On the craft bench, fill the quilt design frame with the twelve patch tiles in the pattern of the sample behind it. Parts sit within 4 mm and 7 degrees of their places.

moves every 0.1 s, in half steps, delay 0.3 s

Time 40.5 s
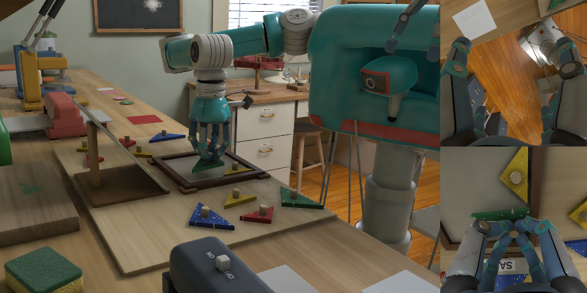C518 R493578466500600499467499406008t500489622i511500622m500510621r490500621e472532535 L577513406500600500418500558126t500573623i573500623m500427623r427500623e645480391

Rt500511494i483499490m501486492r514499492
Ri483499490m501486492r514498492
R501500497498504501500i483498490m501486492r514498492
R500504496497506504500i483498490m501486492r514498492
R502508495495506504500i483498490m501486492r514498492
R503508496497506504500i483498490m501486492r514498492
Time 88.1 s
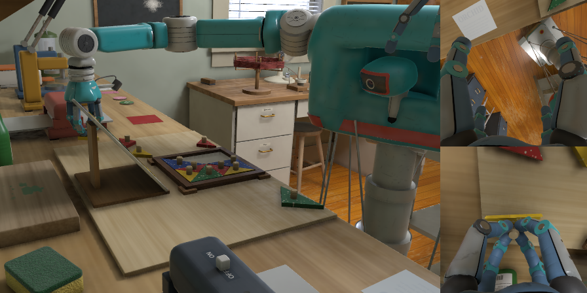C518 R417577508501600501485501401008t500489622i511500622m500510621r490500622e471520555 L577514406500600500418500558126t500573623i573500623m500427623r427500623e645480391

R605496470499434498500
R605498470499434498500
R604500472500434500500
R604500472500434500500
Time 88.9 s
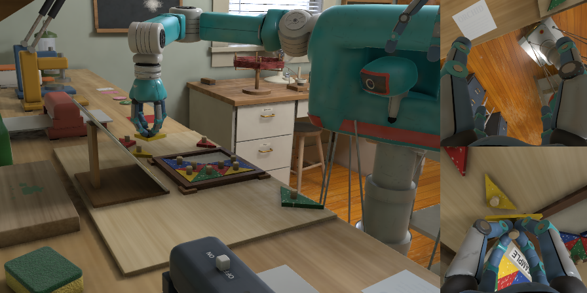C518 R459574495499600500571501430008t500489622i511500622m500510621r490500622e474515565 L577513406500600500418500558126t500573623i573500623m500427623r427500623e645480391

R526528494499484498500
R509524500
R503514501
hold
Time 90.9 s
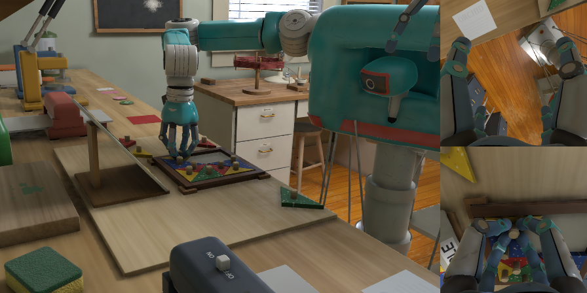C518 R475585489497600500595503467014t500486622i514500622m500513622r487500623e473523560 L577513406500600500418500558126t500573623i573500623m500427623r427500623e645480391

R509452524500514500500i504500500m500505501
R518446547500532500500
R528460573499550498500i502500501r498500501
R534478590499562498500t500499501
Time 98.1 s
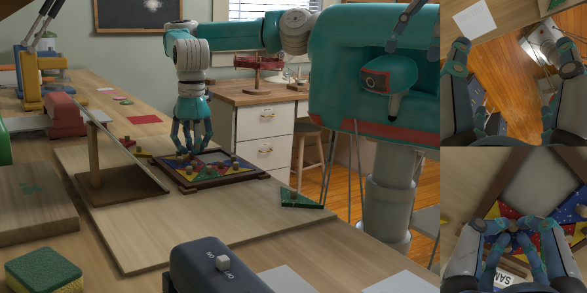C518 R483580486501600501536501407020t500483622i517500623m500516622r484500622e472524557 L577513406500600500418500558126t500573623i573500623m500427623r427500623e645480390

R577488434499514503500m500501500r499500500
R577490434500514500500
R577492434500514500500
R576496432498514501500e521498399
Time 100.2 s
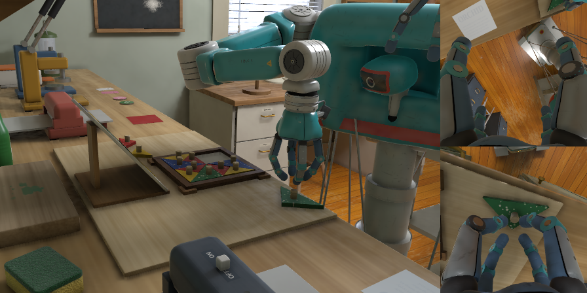C518 R534578439500600500504500400025t500481623i519500623m500519623r481500623e488534494 L577513406500600500418500558126t500573623i573500623m500427623r427500623e645480390

R503528501t500505500i496500500m500495500r505500500
R503516501r505500500
Rt500505500i496500500m500495500r506500500
R501500502t500504500i496500500m500496500
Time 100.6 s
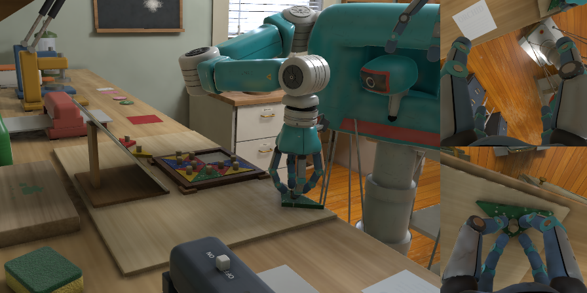C518 R534585439500600500504500400022t500482623i518500623m500518623r482500623e489537495 L577513406500600500418500558126t500573623i573500623m500427623r427500623e645480390

Rt500501500i499500500m500499500r502500499
R501496502t500504498i493500497m500493497r507500496
R501484502t500508495i488500494m500488493r512500493
R500466504t500508496r512500494
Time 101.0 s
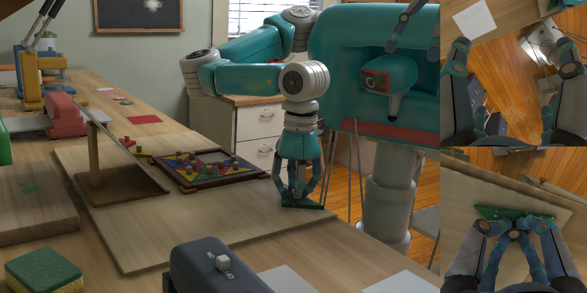C518 R534586439500600500504500400012t500488623i514500623m500513623r488500624e489538495 L577513406500600500418500558126t500573623i573500623m500427623r427500623e645480390

R493446512500504500500t500508496i488500494m500488494r513500494
R483436524500512500500m500488494e474454515
R463454547500524500500t500508496i487500493r513500493e456450543
R445476566500532500500m500487493
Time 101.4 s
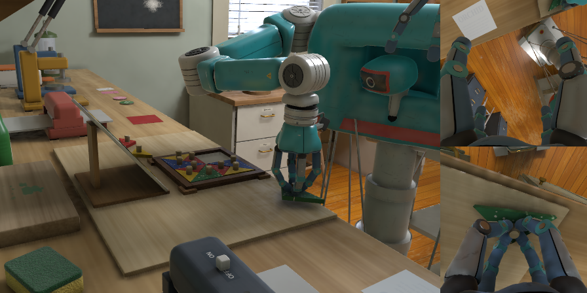C518 R534582439500600500504500400009t500489622i512500622m500511622r490500622e489537495 L577513406500600500418500558126t500573623i573500623m500427623r427500623e645480390

R438490579500536500500t500509495r513500492
R438494579500538500500i486500492m500486492r514500492
R439496576500538500500
R439496576500538500500
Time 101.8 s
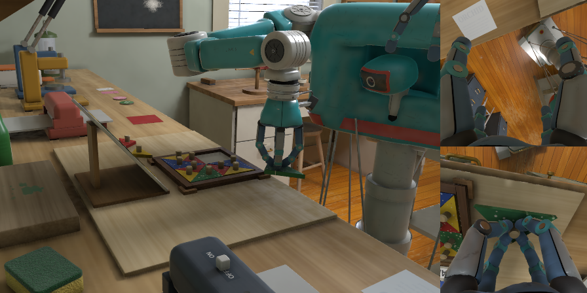C518 R525574450500600500485500401008t500489622i512500622m500511622r490500622e481529503 L577513406500600500418500558126t500573623i573500623m500427623r427500623e645479390

R438498579500538500500t500510495i485500492
R438498579502538499500i485500491m500485491r515500491
R439500576502536499500t500510494
R439500576500536500500i484500491
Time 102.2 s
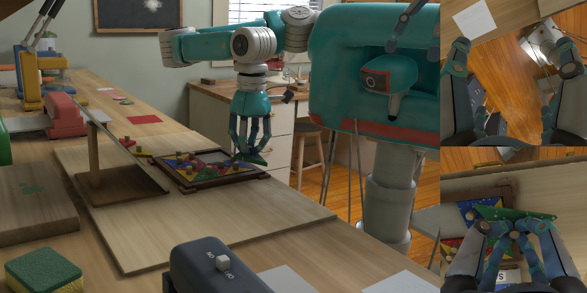C518 R512573467500600499458499409008t500489622i512500622m500511622r491500622e473527524 L577513406500600500418500558126t500573623i573500623m500427623r427500623e645480390

R441502575500536500500
R443506571500536500500t500510494m500484490r516500490
R453516556501528502500t500511494i483500490m500483490r517500490
R468526540501518502500r517500489
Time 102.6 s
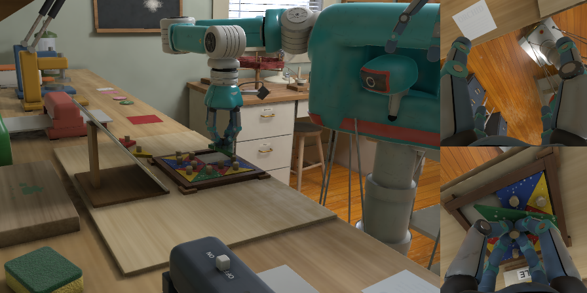C518 R498574484500600499435500424008t500490622i512500622m500511622r491500622e470521548 L577513406500600500418500558126t500573623i573500623m500427623r427500623e645480390

R485528520500510500500
R495522507
R500512500
hold
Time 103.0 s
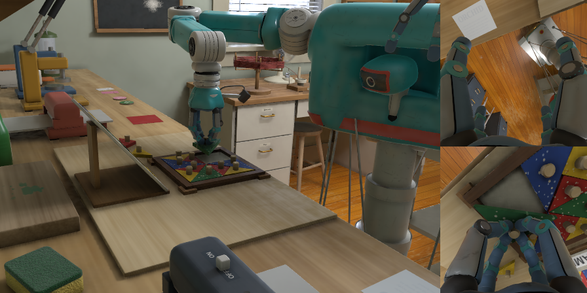C518 R490578494500600500422499437008t500490622i512500622m500510622r491500622e473515564 L577513406500600500418500558126t500573623i573500623m500427623r427500623e645480390

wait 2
R501500502
R500504504499502498500
R500506504
R501508502
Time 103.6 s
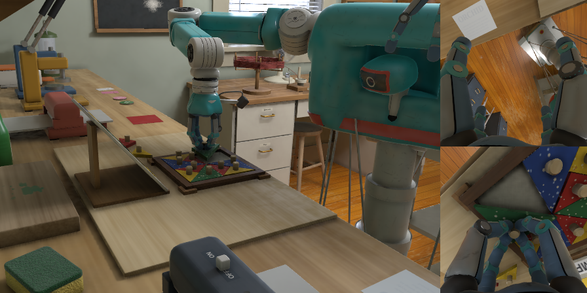C518 R489581495500600500422500438008t500490622i512500622m500510622r491500622e473516564 L577513406500600500418500558126t500573623i573500623m500427623r427500623e645480390

R501510502
R501508502
R501506502
R501506502
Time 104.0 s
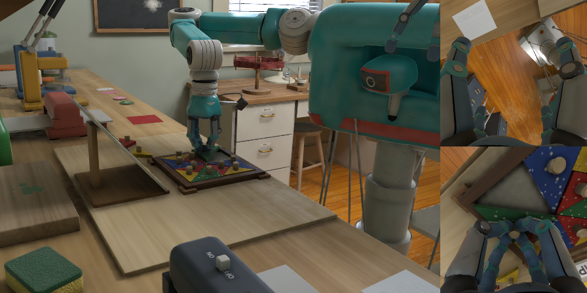C518 R489583495501600499421500439008t500490622i512500622m500510622r491500622e474517565 L577513406500600500418500558126t500573623i573500623m500427623r427500623e645480390

R500506500
R501498502
R501496502
hold
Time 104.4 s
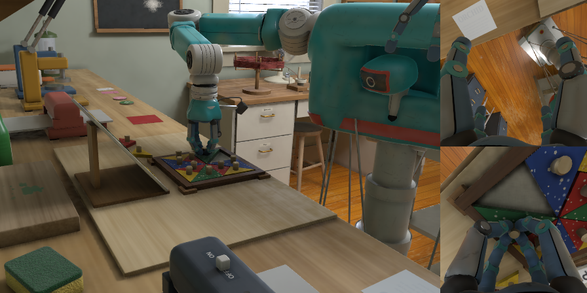C518 R489585495501600499421500439008t500490622i512500622m500510622r491500622e474518565 L577513406500600500418500558126t500573623i573500623m500427623r427500623e645480390

hold
hold
hold
hold
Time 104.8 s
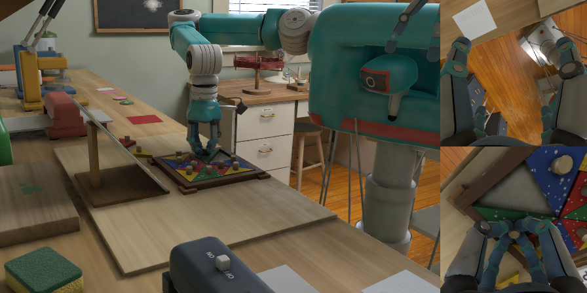C518 R489585495501600499421500439008t500490622i512500622m500510622r491500622e474518565 L577513406500600500418500558126t500573623i573500623m500427623r427500623e645480390

R500498500
Rt500508495i487500492m501487493r513500492
R498498501t500503499i495500498m500496498r505500498
Rt500499500i501500500m500501500r499500500
Rt500498500i502500500m500502500r498500500
R501496502t500497500i503500500m500503500r497500500
Rt500497500i503500500m500503500r497500500
R500492500
R501480502t500498500m500503500r496500500
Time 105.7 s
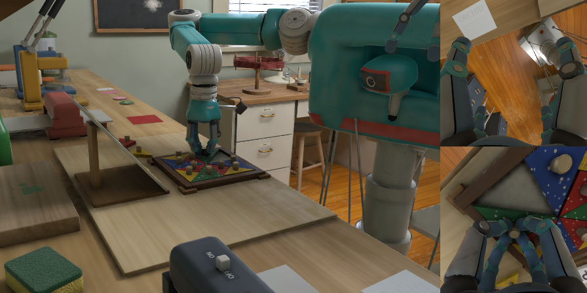C518 R489585495501600499421500439011t500488623i514500622m500512623r489500622e474518565 L577513406500600500418500558126t500573623i573500623m500427623r427500623e645480390

R496464502t500496500i503500500m500504500r495500500
R474452506i503500501m500504501r495500501
R446450508
R421462511
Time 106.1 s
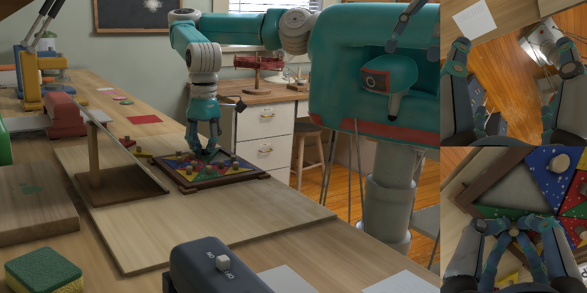C518 R489583495501600499421500439017t500485623i516500622m500515622r486500622e474517565 L577513406500600500418500558126t500573623i573500623m500427623r427500623e645480390

R403478515m500501500
R397492516500502500500t500499501r499500500
R399500515
R411506514
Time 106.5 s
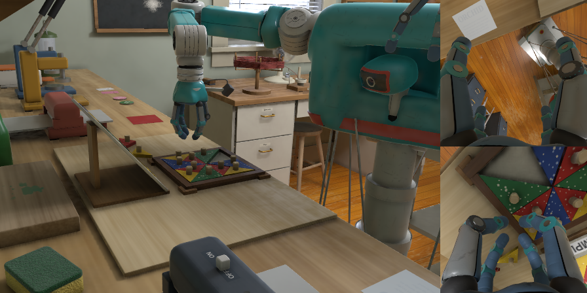C518 R478574497500600499421500439024t500481623i519500623m500518623r482500623e475510569 L577513406500600500418500558126t500573623i573500623m500427623r427500623e645480390

R428512512
R452516507501500502500
R476516505
R492508502
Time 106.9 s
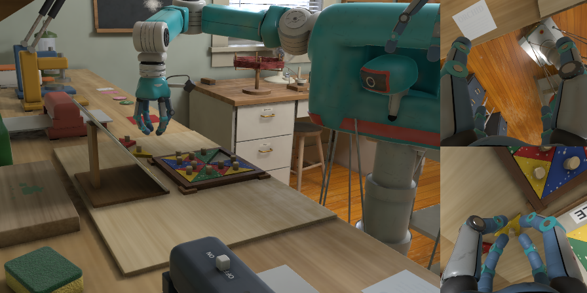C518 R457574500501600499420500439025t500480623i519500623m500519623r481500623e476510570 L577513406500600500418500558126t500573623i573500623m500427623r427500623e645480390

hold
hold
hold
hold
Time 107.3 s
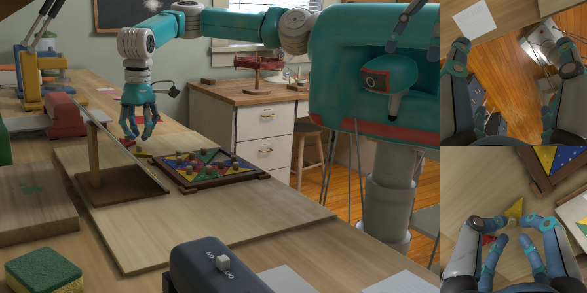C518 R450577501500600500420500439025t500480624i519500623m500519623r481500623e475512568 L577513406500600500418500558126t500573623i573500623m500427623r427500623e645480390

R496508502
R495520503
R495532504
R497534504t500505500i496500500m500496500r504500500
R499528503t500506500i495500500m500495500r505500500
R500516500t500506500i495500500m500495500r505500500
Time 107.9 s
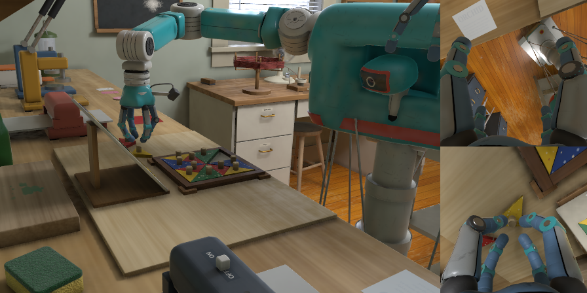C518 R449579501500600500420500439025t500480624i519500623m500519623r481500623e475513568 L577513406500600500418500558126t500573623i573500623m500427623r427500623e645480390

Rt500505500i495500500m500495500r505500500
R503500501t500503498i496500498m500496498r504500498
Rt500508496i489500495m500490495r510500495
R501494502t500503498i496500498m500496498r504500498
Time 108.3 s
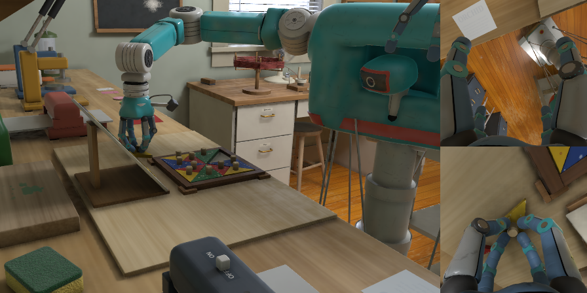C518 R449586502500600500420500439016t500486624i515500623m500515623r484500623e474516567 L577513406500600500418500558126t500573623i573500623m500427623r427500623e645480390

R501482502t500507497i492500496m500492496r509500496
R503468501t500510495i487500493m500486493r514500493
R513448498t500511494i484500491m500484491r516500491
R529436500500502500500t500511494m500484491r516500491
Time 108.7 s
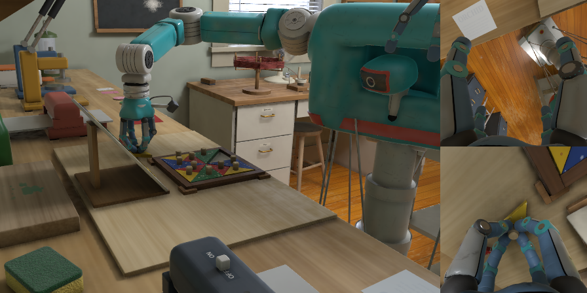C518 R449586502500600500420500439010t500489622i511500622m500512622r488500622e474516568 L577513406500600500418500558126t500573623i573500623m500427623r427500623e645480390

R560452496500506500500m500484491
R589476495502508499500r517500490
R603490493502508499500
R605494492500508500500
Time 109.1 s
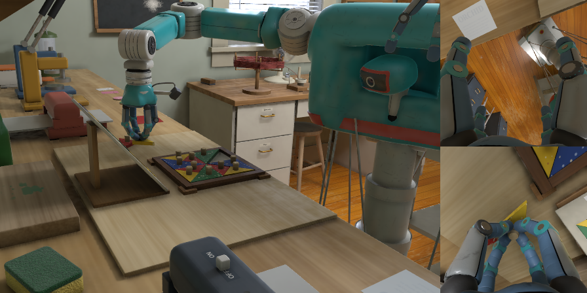C518 R452576501500600500420500440008t500490622i510500622m500511622r489500622e475512569 L577513406500600500418500558126t500573623i573500623m500427623r427500623e645480390

R605496492500508500500
R605500492500508500500t500511494i484500491m500483490e493508486
R603502493500508500500e491512476
R597506494500506500500m500482490e488524470
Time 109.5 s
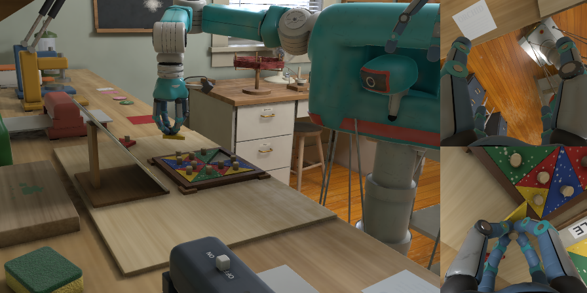C518 R472573499500600500417500445008t500490622i510500622m500511622r489500622e476509570 L577513406500600500418500558126t500573623i573500623m500427623r427500623e645480390

R575518495499506498500i484500490
R549528496
R524528500i485500491m500484491r516500491
R507522501
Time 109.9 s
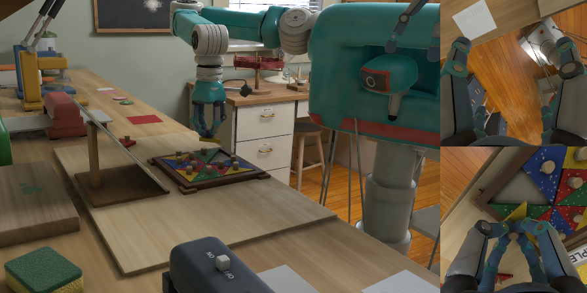C518 R494574497500600500414500449008t500490622i510500622m500511622r489500622e474512566 L577514406500600500418500558126t500573623i573500623m500427623r427500623e645480390

R501512502t500510495i486500492m499485492r515500492
Ri487500492
Rt500509495m499486492
Ri488500493m499487493r513500493
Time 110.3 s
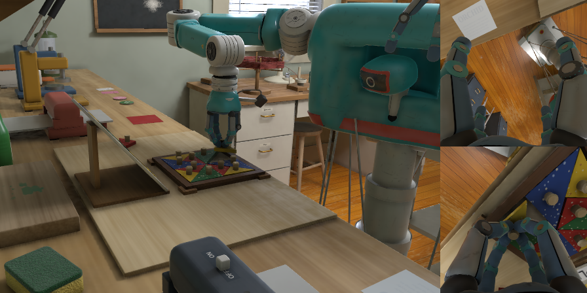C518 R500580496500600500413500451008t500490622i510500622m500511622r489500622e473518563 L577513406500600500418500558126t500573623i573500623m500427623r427500623e645480390

R500498500t500507496i490500494m499488494r511500494
R500502500m499489494
R503506501502502499500i491501495m499489495r510501495
R503508501m499489495
R500510500m499489494r511501494
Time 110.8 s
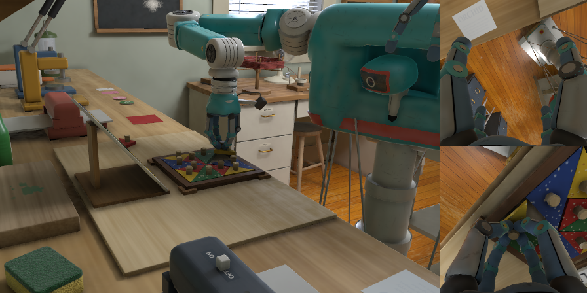C518 R500581496500600500413500451008t500490623i510500622m500511622r488500622e473518563 L577513406500600500418500558126t500573623i573500623m500427623r427500623e645480390

R500510500
R501508502t500506497i491501495m499489494r511501495
R501506502i491501495m499489494r511501494
R501496502t500507496i490501494m499487493r513501493
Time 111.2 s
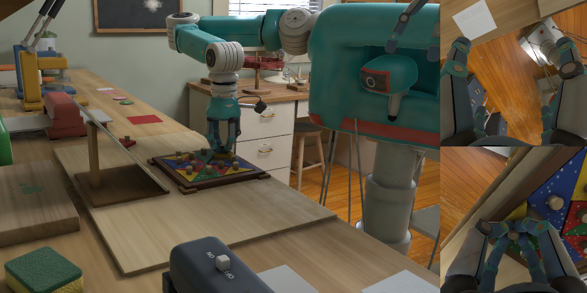C518 R500584496501600501413501451008t500490622i510500622m500511623r488500622e473520562 L577513406500600500418500558126t500573623i573500623m500427623r427500623e645480390

Ri490501494m499487493r513501493
Ri490501494m499487493r513501493
Ri490501494m499487493r512501493
Ri490501494m499487493r512501493
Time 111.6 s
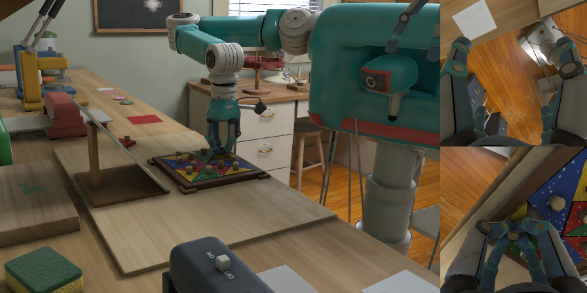C518 R501584496501600501413501451008t500490622i510500622m500512622r488500623e473520562 L577513406500600500418500558126t500573623i573500623m500427623r427500623e645480390

Ri490501495m499487493r512501493
Rt500509495i487501493m499485491r514501492
Ri487501493m499485491r515501492
R501496502500498500500i487501493m498485491r515501492
Ri487501493m498485492r515501492
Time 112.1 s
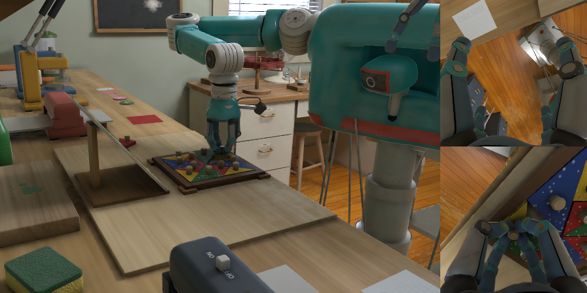C518 R501584496501600501413501451008t500490622i510500622m500511622r488500622e473520562 L577513406500600500418500558126t500573623i573500623m500427623r427500623e645480390

R501498502i487501493m498485492r515501492
R501502502i487501493m498485492r514501492
R503506501i488501493m498486492r514501492
R502508499i488501493m498486492r514501492
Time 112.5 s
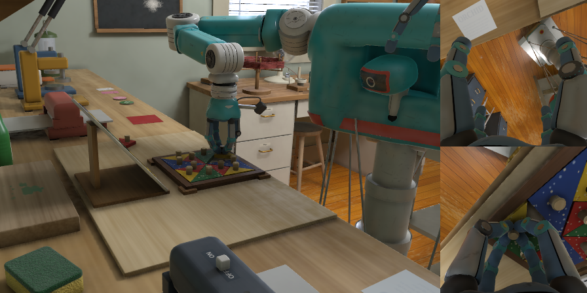C518 R501584496501600501413501451008t500490622i510500622m500511622r489500622e473520562 L577513406500600500418500558126t500573623i573500623m500427623r427500623e645480390

R500506500i488501493m498486492r514501492
R501496502t500508496i488501494m498487493r513501493
Ri488501493m498486492r513501492
Ri488501493m498486492r514501492
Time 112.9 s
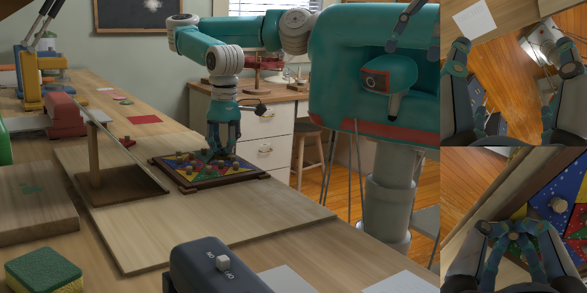C518 R501585496501600501413501451008t500490622i510500622m500511622r489500622e473521562 L577513406500600500418500558126t500573623i573500623m500427623r427500623e645480390

Ri488501493m498486492r514501492
R501498502i488501493m498486492r514501492
Ri488501493m498486492r514501492
Ri488501494m498487493r513501493
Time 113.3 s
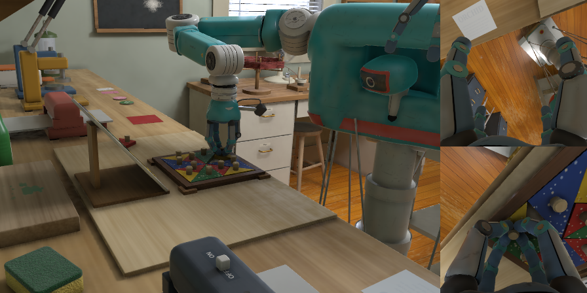C518 R501585496501600501413501451008t500490622i510500622m500511622r489500622e473521562 L577513406500600500418500558126t500573623i573500623m500427623r427500623e645480390

Ri489501494m498487493r513501493
R499498503t500506497i491501496m498490495r510501495
Rt500502499i497500498m499496498r503500498
R499500503t500499500i501500500m500501500r499500500
R501498502t500498500i502500500m500502500r498500500
R501496502t500497500i503500500m500503500r497500500
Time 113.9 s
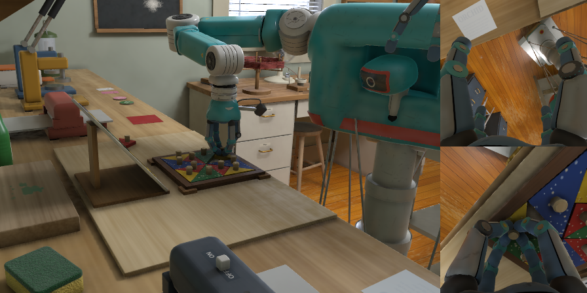C518 R501585496501600501413501451008t500490623i510500622m500511622r489500622e473521562 L577513406500600500418500558126t500573623i573500623m500427623r427500623e645480390

Rt500496500i504500500m500504500r496500500
R501492502r497500500
R501480502t500497500i503500500
R497468504t500496500i504500500m500503500r497500500
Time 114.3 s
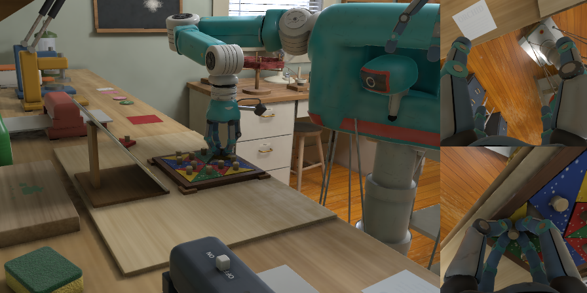C518 R500585496501600501413501451014t500487623i513500622m500514623r486500622e473520562 L577513406500600500418500558126t500573623i573500623m500427623r427500623e645480390

R479456508
R459452515500502500500i503500501r497500501
R435462527i502500501m500502501
R419480534
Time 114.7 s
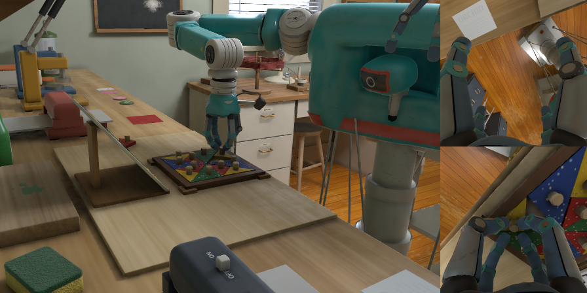C518 R500580497501600501413501450021t500483623i517500622m500517623r483500622e473518563 L577513406500600500418500558126t500573623i573500623m500427623r427500623e645480390

R409488537500502500500t500499500
R406492536
R408494535498502501500
R408496535
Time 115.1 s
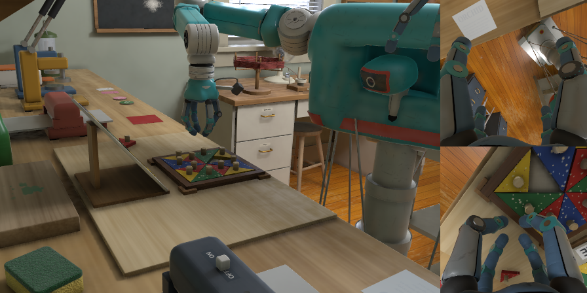C518 R485574503501600501413501451025t500481623i519500623m500519623r481500623e477507572 L577513406500600500418500558126t500573623i573500623m500427623r427500623e645480390

R406498536500502500500
R408500535500502500500
R410502534
R414504534499502503500
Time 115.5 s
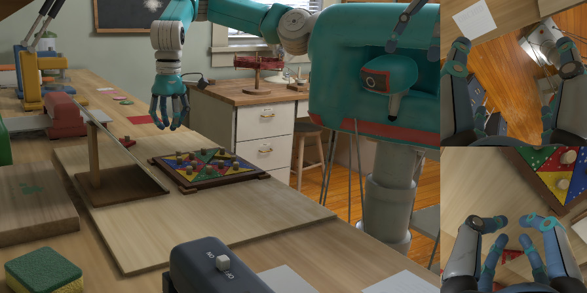C518 R465573511501600500412501453026t500480623i519500623m500520623r480500623e481500578 L577513406500600500418500558126t500573623i573500623m500427623r427500623e645480390

R426508531
R439508525
R460510515
R479512508
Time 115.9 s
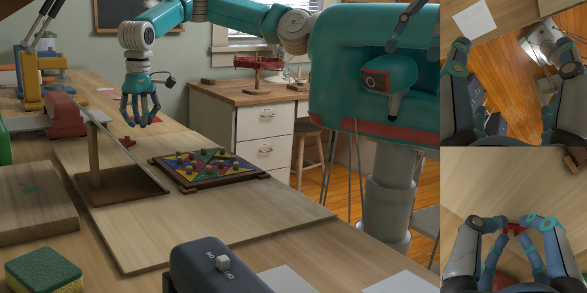C518 R446574518500600500411500454026t500480623i519500623m500520623r480500623e481500578 L577513406500600500418500558126t500573623i573500623m500427623r427500623e645480390

R493508503
R499502503
hold
hold
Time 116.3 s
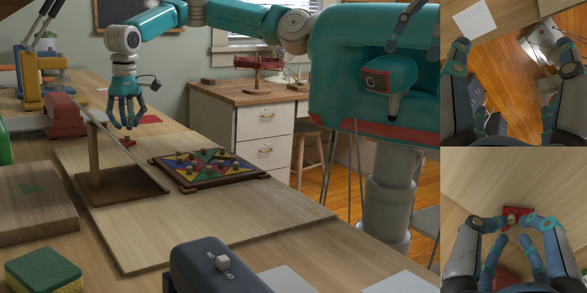C518 R438577521500600500411500454026t500480623i519500623m500520623r480500623e480504577 L577513406500600500418500558126t500573623i573500623m500427623r427500623e645480390

R501508502
R500520504
R498532505
R499534503t500503500i496500500m500495500r505500500
R501526502t500504500i495500500m500494500
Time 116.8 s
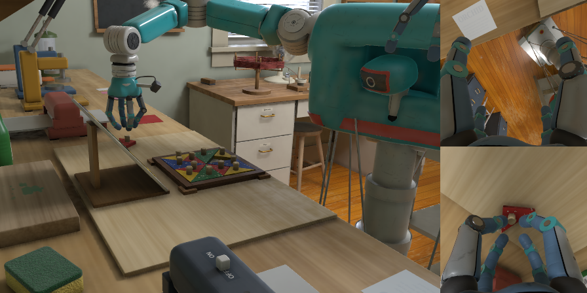C518 R438578521500600500411500454026t500480623i519500623m500520623r480500623e480504577 L577513406500600500418500558126t500573623i573500623m500427623r427500623e645480390

R500516500t500504500i495500500r506500500
Rt500504501i495500500m500494500r506500500
R501500502t500504501i496500500
Rt500501500i498500499m500497499r503500499
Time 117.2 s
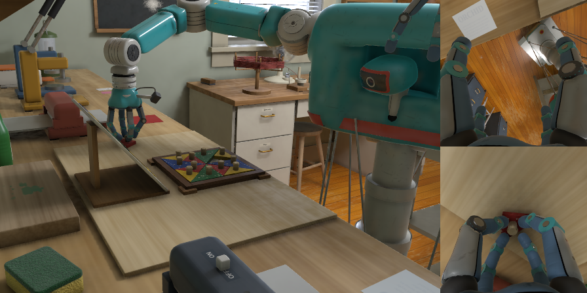C518 R438585522500600500411500454021t500482623i517500623m500517624r483500624e479507577 L577513406500600500418500558126t500573623i573500623m500427623r427500623e645480390

R503496501t500506497i491500496m500491495r510500495
R500484500t500509495i486500493m500486492r515500492
R502466499t500510495i486500493r514500492
R515446495500490500500t500508495i488500493m500489494
